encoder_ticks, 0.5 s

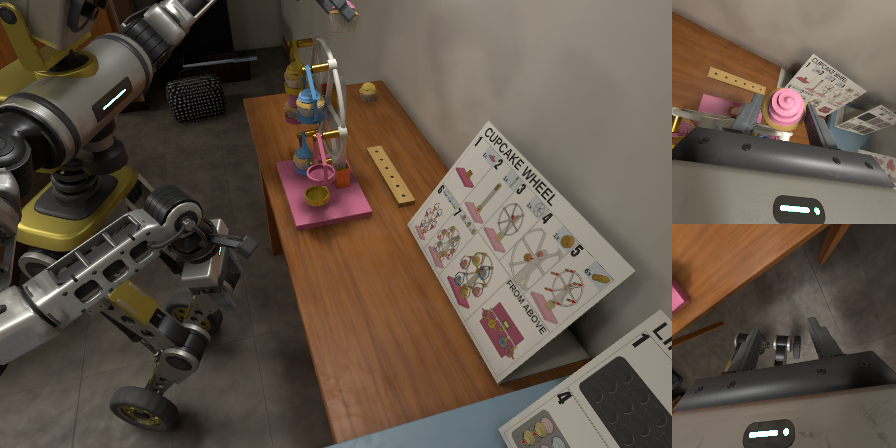R joints 65 64 -64 126 80 -85 47, 388 -213 139, 17 18 -97, 20 -97 -14, 64. L joints 131 54 -92 107 -94 88 89, 490 245 443, 69 5 -72, 46 -80 39, 58. Torso joints 339. Base. Camera 670 -656 768, -15 70 -70, 98 21 0
2789,2778,1320,3477,2960,1083,2587,64,3540,2662,996,3260,973,3051,3065,58,339,0,0,2048

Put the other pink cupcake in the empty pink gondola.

2788,2778,1320,3476,2959,1084,2587,64,3552,2422,997,3225,1008,3111,3231,54,339,0,0,2048
